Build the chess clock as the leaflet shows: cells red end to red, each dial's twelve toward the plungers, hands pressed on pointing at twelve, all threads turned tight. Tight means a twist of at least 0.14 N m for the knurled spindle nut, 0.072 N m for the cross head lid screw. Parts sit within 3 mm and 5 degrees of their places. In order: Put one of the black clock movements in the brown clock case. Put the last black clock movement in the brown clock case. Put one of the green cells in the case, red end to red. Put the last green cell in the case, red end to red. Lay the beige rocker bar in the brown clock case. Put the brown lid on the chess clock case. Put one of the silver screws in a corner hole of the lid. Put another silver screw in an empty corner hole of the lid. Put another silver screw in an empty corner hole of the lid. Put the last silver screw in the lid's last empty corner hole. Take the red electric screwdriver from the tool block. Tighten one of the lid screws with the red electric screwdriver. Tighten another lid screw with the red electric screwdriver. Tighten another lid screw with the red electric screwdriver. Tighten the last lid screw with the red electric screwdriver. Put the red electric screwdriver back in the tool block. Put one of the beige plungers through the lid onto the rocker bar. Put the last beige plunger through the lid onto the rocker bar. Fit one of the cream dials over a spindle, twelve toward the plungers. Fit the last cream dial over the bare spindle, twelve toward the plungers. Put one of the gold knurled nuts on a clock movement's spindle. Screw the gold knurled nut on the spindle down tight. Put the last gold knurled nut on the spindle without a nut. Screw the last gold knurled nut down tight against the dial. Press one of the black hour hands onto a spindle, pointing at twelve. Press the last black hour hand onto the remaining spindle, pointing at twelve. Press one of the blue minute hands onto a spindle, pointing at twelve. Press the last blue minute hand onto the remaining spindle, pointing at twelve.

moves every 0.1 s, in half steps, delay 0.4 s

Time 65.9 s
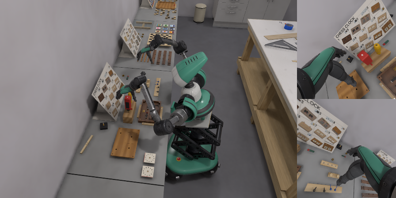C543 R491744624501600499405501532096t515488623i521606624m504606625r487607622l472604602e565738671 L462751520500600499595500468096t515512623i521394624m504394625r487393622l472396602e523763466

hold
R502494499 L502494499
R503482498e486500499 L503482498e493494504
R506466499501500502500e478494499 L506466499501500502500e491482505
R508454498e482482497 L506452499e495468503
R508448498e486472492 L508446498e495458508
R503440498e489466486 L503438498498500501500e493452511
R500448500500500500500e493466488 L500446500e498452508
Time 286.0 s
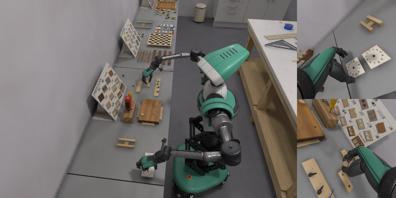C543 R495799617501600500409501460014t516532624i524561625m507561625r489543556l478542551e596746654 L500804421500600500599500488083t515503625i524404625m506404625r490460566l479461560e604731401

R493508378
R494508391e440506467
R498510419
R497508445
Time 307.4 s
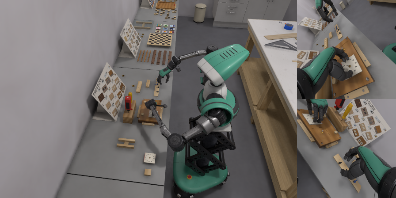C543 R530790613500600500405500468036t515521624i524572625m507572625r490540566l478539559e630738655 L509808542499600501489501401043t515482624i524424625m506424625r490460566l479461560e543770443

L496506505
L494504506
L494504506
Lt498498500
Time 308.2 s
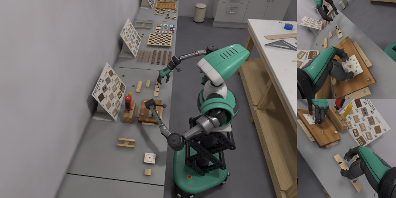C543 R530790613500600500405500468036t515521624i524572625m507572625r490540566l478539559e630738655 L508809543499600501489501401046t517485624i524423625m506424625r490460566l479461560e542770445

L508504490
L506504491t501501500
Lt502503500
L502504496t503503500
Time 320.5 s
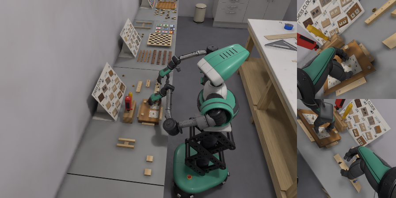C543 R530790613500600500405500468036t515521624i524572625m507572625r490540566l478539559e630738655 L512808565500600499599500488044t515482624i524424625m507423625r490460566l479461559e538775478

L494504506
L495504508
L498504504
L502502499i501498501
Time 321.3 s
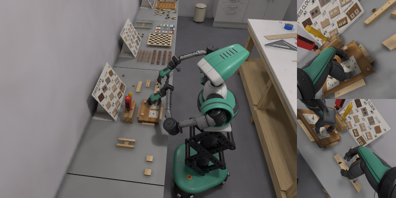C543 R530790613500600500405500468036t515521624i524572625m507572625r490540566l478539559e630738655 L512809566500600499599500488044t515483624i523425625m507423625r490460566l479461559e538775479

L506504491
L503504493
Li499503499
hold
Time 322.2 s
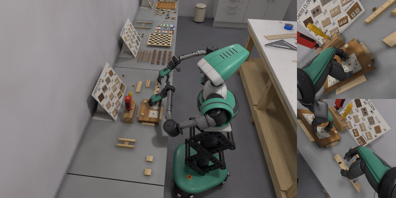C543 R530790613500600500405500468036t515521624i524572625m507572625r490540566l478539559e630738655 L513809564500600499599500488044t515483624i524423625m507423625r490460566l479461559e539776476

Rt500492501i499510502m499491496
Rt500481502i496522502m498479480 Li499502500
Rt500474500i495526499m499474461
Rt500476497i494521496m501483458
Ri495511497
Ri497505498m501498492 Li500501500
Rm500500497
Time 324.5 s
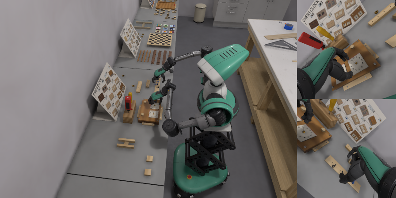C543 R512795619501600499400501507033t516513611i516578610m506544575r490540566l478539559e615742657 L514796553499600499599501484044t515483624i524424625m507423625r490460566l479461559e536769468

R419518529504584502500t500503500i500498500m501500500r500500501l501500500 L504484369501524497500e582478354
R417520530504586502500t501504499m500500501r500500501 L504488369501526497500e600470361
R413522530503586501500t500499500i500499500m500500501r500500501l500500501 L503492367500524500500
R412526528503578501500t501502499i501496499m500500498r500500498l500500499 L502492372500522500500
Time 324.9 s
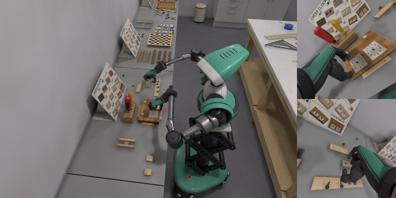C543 R497798624501600499417501555025t516519607i516574607m506544574r490540565l479539559e593747653 L514792529499600499596500472044t515483624i524423625m507423625r490460566l479461559e543766439

R416530528504564502500t500499500i500499500m500500499r501500500l500500501 L502494384500518500500
R422534526504550502500t500503499i500497499r500500499l500500499 L502496393502516499500
R439534523502530503500t500501500i500502500m500500501r500500501l500500501 L503500397502512499500
R456532515501512502500 L500502401502508499500
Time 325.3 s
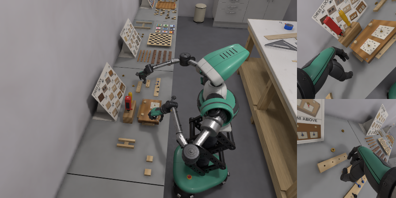C543 R477804631501600499467501594019t517523606i517569607m506544573r490540565l479539559e569752638 L514789499499600500589500455044t515483624i524423625m507423625r490460566l479461559e566757412

R477520512i500502501 L502504419
R491508505 L501506443
L501504471
L499502491
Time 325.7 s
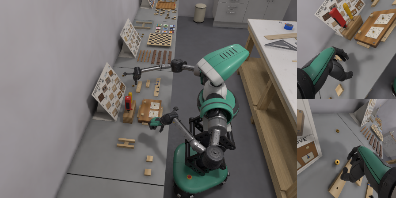C543 R465811635501600499485501599018t517524606i517570607m506544574r490540566l478539560e554754621 L514790478500600500585501448044t515483624i524423625m507423625r490460566l479461559e589739401

hold
L500500500
hold
hold
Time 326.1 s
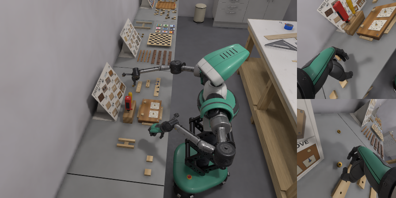C543 R465812635500600500485500599018t517524606i517571608m506544574r490540566l478539560e554755620 L514791472500600501585500448044t515483624i524423625m507423625r490460566l479461559e596734401

R496512498
R491526496
R491534496
R493532497501500502500
R497530499
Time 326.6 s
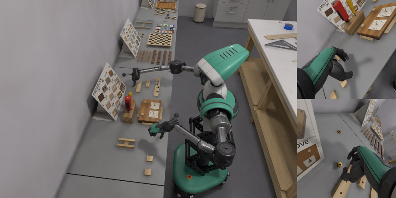C543 R465812635500600500485500599018t517524606i517571608m506544574r490540566l478539560e553755619 L514791472500600500585500448044t515483624i524423625m507423625r490460566l479461559e596734401

R500526500
R500514500
hold
hold
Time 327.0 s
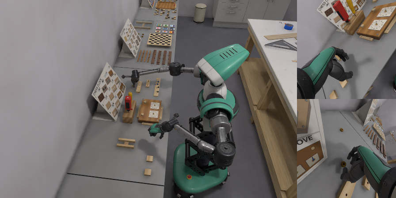C543 R463819635500600500485500599018t517524606i517571608m506544574r490540566l478539560e552758615 L514791472500600500585500448044t515483624i524423625m507423625r490460566l479461559e596734401

hold
R501500502
R501502502
hold
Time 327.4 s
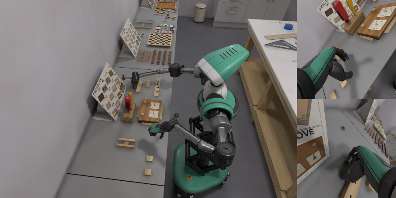C543 R463821635500600500485500599018t517524606i517571608m506544574r490540566l478539560e552759614 L514791472500600500585500448044t515483624i524423625m507423625r490460566l479461559e596734401

R502502499
R502502499t501505500i501494500
R500502500502502499500t501510500i501489500
R500500500t500502500i500498499r500500499l501500499
R499498498500500500500t500498500i500499500r499500500l501500500
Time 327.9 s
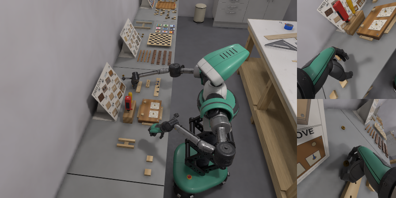C543 R463822635500600500485500599018t517524606i517571608m506544574r490540566l478539560e552759615 L514791472500600500585500448044t515483624i524423625m507423625r490460566l479461559e596734401

R500500500i500498499
Rt500500499i501494499m500500498r500500498l500501498
Rt500503499i501494498m500500497r501500497l501500497
Rt500504501i500498501m500500501r501500501l500500501
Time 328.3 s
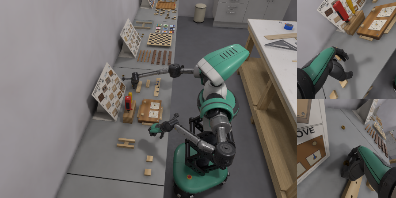C543 R463822635500600501486499599010t517529606i518565607m506544574r490540566l479539559e551759614 L514791472500600500585500448044t515483624i524423625m507423625r490460566l479461559e596734401

Rt500501500i500500501r500500502l500500502
Rt500502499i500498499m500500499r499500500l500501500
Rt501503498i501496497m500500497r500500497l501500497
R501502502t501504499i501495498m500500497l501500497
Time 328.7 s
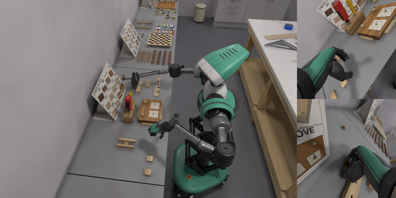C543 R463822635500600500485500599009t517528606i518561607m506544572r490540564l479539557e551759614 L514791472500600500585500448044t515483624i524423625m507423625r490460566l479461559e596734401

Rt500504499m500500497r500500497l501500498
R504490495m500500497r500500497l500500498
R506468487m500500497l500500498
R516452465500492500500m500500497r500500497l500500498
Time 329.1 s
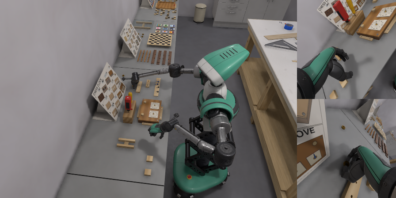C543 R463822635500600500485500599008t518530606i518561607m506544571r490540564l479539557e551759614 L514791472500600500585500448044t515483624i524423625m507423625r490460566l479461559e596734401

R531450432500480500500
R546456406500466500500m500500497r500501497l500501498
R556462388499452498500e540492558
R560470376498442497500e537490550
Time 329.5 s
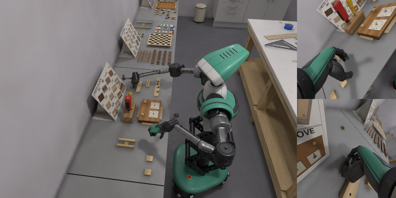C543 R464817631500600501483499599007t518530607i518562608m506544567r490540560l479540554e553758618 L514791472500600500585500448044t515483624i524423625m507423625r490460566l479461559e596734401

R563476370498434497500m500501498r499501499l500501499e531492540
R563482370498428497500
R563482370499426498500
R563486370499426498500r500501499l500501499
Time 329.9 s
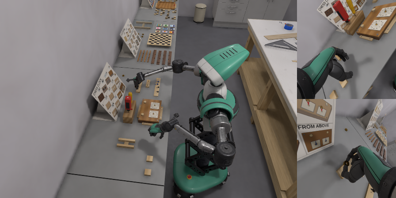C543 R475809610499600501454499589007t518531607i518562608m506544564r490541557l479541552e561756630 L514791472500600500585500448044t515483624i524423625m507423625r490460566l479461559e596734401

R563490370498426497500e502496503
R563494370498430497500e494496494
R562496368499436498500e485502483
R562498371499446498500e475508471
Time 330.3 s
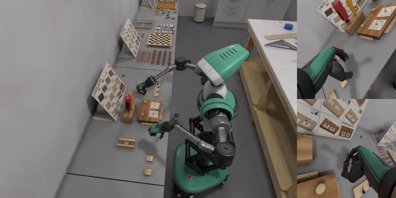C543 R488805583499600501416499555008t518531607i518562608m506545563r490542557l478542551e566756635 L514791472500600500585500448044t515483624i524423625m507423625r490460566l479461559e596734401

R560502379499462498500e466510460
R549502397499476498500
R536504424
R523506453
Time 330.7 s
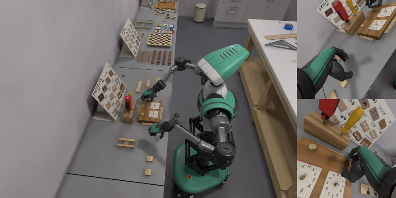C543 R500804560500600501401500517008t518531607i518562608m506545563r490542556l478542551e563756632 L514791472500600500585500448044t515483624i524423625m507423625r490460566l479461559e596734401

R512504478498500501500
hold
hold
hold
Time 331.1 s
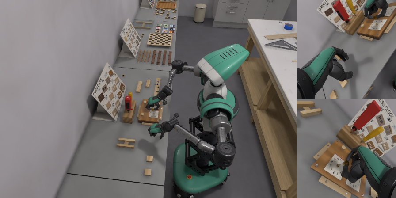C543 R509805541500600501400500502008t518531607i518562608m506545563r490542556l478542551e556759623 L514791472500600500585500448044t515483624i524423625m507423625r490460566l479461559e596734401

hold
hold
hold
hold
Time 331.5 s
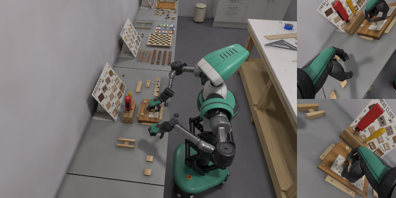C543 R510805540500600500400500502008t518531607i518562608m506545563r490542556l478542551e556759623 L514791472500600500585500448044t515483624i524423625m507423625r490460566l479461559e596734401

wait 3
R499508503
R499516506
R499518506
R499516503
R500514500
R500514500503500501500
R502514499
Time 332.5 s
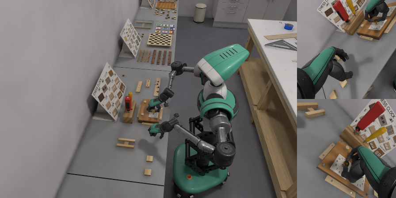C543 R509807540500600500400500502008t518531607i518562608m506545563r490542556l478542551e557760623 L514791472500600500585500448044t515483624i524423625m507423625r490460566l479461559e596734401

R502514499500500500500
R500510500
hold
hold
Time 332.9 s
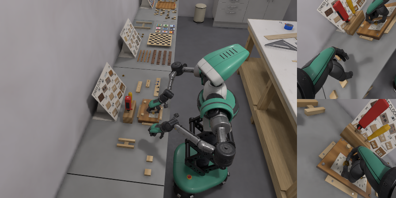C543 R509810540500600501400500502008t518531607i518562608m506545563r490542556l478542551e557761623 L514791472500600500585500448044t515483624i524423625m507423625r490460566l479461559e596734401

hold
R500496500
R500488500
R500482500
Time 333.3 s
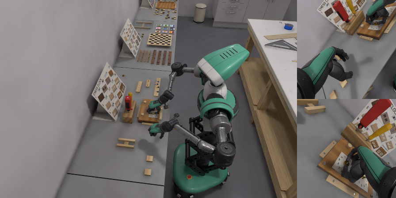C543 R509811540500600500400500502008t518531606i518562608m506545563r490542556l478542551e557762623 L514791472500600500585500448044t515483624i524423625m507423625r490460566l479461559e596734401

R500478500i501493496r500501500
R500476500e496484500
R500478500t500504498i500496499
R500488500
Rt500499501i499505503m500499508r500498507l501497506
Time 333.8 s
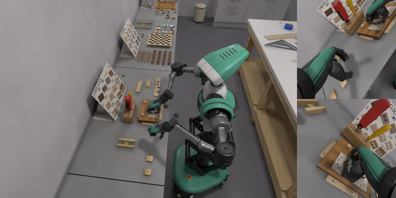C543 R509809540500600501400500502007t518531607i518561608m506545563r490542556l478542551e557761623 L514791472500600500585500448044t515483624i524423625m507423625r490460566l479461559e596734401

Rt500499502
Rm500499507
Rr500500502l500500502
Rm500500502r500500502l500500502
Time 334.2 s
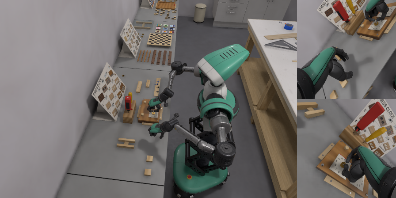C543 R509806540500600501400500502000t518535604i519555606m506545563r490543556l478542551e557759623 L514791472500600500585500448044t515483624i524423625m507423625r490460566l479461559e596734401

Rm500500502r500500502
Rm500500502r500500502l500500502
Rm500500502
R500500500500490500500t500497500i500504500m500501502r500499501
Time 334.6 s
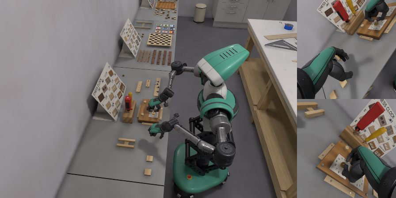C543 R509806540500600501400500502003t518534606i518560608m507543572r490541565l478539558e557759623 L514791472500600500585500448044t515483624i524423625m507423625r490460566l479461559e596734401

R502500499499448498500t500491501i499509500
R502500499499408498500
R500502500499394498500t499494501
R498504501499396498500t499498499e523466538
R497506499499400498500
R497504499498404501500t500500499
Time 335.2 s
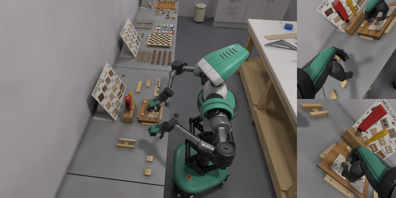C543 R510806540501600501402501479012t518528607i518566608m507544575r490540566l478539560e561758629 L514791472500600501585500448044t515483624i524423625m507423625r490460566l479461559e596734401

R497506499497406499500
R497506499497404499500
R499506498499402498500
R501506497499394498500
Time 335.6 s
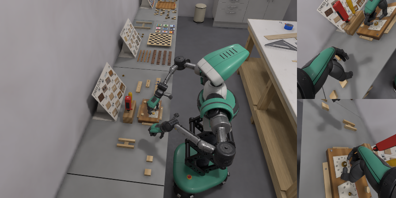C543 R510807540501600502442502419017t517525606i517569608m507544575r490540566l478539560e563753633 L514791472500600500585500448044t515483624i524423625m507423625r490460566l479461559e596734401

R502506496501388497500e451510420
R502508496501384497500
R502506496502382499500e448490396
R503508498502382499500e453480393
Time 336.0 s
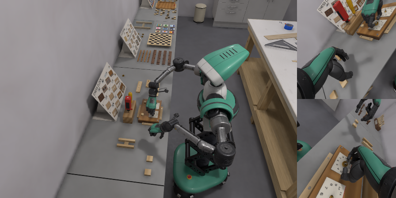C543 R509809540500600500517500401017t517525606i517569608m507544575r490540566l478539560e557757625 L514791472500600500585500448044t515483624i524423625m507423625r490460566l479461559e596734401

R502506499502382499500e462476392
R501504502504382500500
R503504501504388500500e483478412
R501502502504424500500
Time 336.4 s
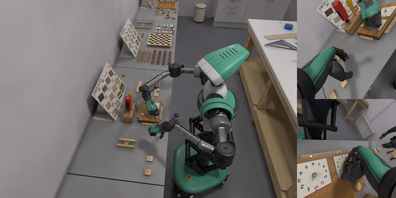C543 R510810539500600499578500438017t517525606i517569608m507544575r490540566l478539560e547756605 L514791472500600500585500448044t515483624i524423625m507423625r490460566l479461559e596734401

R499500503503468501500
R499500503
hold
hold
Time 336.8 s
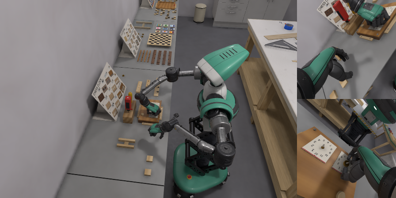C543 R510812538501600499599500512017t517525606i517569608m507544575r490540566l478539560e543752588 L514791472500600500585500448044t515483624i524423625m507423625r490460566l479461559e596734401

hold
hold
hold
hold
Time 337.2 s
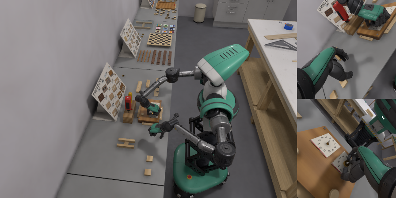C543 R510812539500600500598500518017t517525606i517569608m507544575r490540566l478539560e543752588 L514791472500600500585500448044t515483624i524423625m507423625r490460566l479461559e596734401

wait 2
R501500497t500504500i500495500
R502500496t501510500i501490500
Rt500502499i500498499m500500499
Rt501503499i501497498m500500497r500501498l501500498
Rt501506497i501496497r500500497
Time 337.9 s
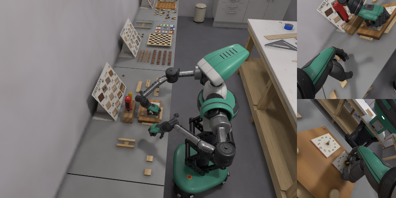C543 R510812539500600500598500518016t517525606i517569608m507544575r490540566l478539560e543752588 L514791472500600500585500448044t515483624i524423625m507423625r490460566l479461559e596734401

Rt501507497i501494497m500500497r500500497l501500497
R500498500500506500500t501508497i501494498m500500497r500500497
R500498500500544500500t501508497i501493498m500500497r500500497l501500498e502502527
R498500501499588503500m500500497r500500497l500500498
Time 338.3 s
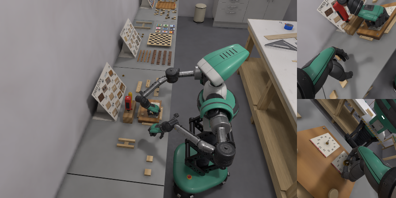C543 R510812538500600500598500518008t518530606i518562606m507544572r490540564l479539558e543752588 L514791472500600500585500448044t515483624i524423625m507423625r490460566l479461559e596734401

R498500501498612501500t501508497m500500497r500500497l500500498
R499500503498616501500m500500497l500500498e527514601
R499502503498616501500m500500497r500501497l500501498
R501502502498616501500e544504609
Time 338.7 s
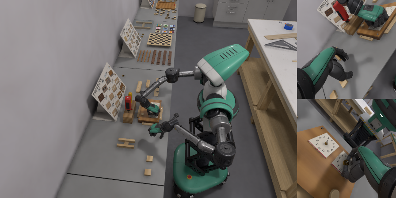C543 R510812538500600500600500498006t517531606i518561607m507544569r490540561l479539556e544753593 L514791472500600501585500448044t515483624i524423625m507423625r490460566l479461559e596734401

R502502503497618502500m500501497l500501498
R502500503497616502500e552490597
R504500502497608502500r499501499l500501499
R503500501497598502500
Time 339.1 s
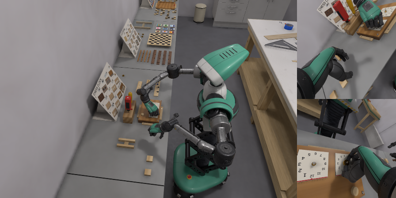C543 R509812539500600501559501419006t517532606i518561607m507544565r490541557l479540553e550755613 L514791472500600501585500448044t515483624i524423625m507423625r490460566l479461559e596734401

R504500500497592502500
R504500500497586502500r500502499
R506500499498584501500
R506500499498584501500
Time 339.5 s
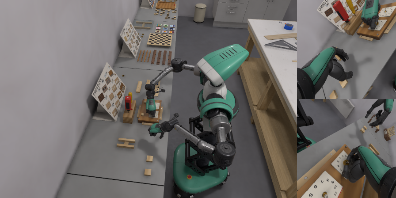C543 R509812539500600501494501400006t517532606i518561607m507545563r490541556l478541551e559752629 L514791472500600500585500448044t515483624i524423625m507423625r490460566l479461559e596734401

R506500499499588503500
R505500497499594503500
R505500497499604503500
R505500497499612503500e458528435
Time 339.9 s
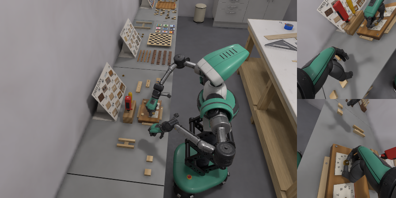C543 R509812540501600500432501427006t516532606i518562607m507545563r490543556l478542551e562749633 L514791472500600500585500448044t515483624i524423625m507423625r490460566l479461559e596734401

R504498495501616502500
R504498495501616502500e450530404
R504500495501618502500e458532397
R504500495501618502500e460504396
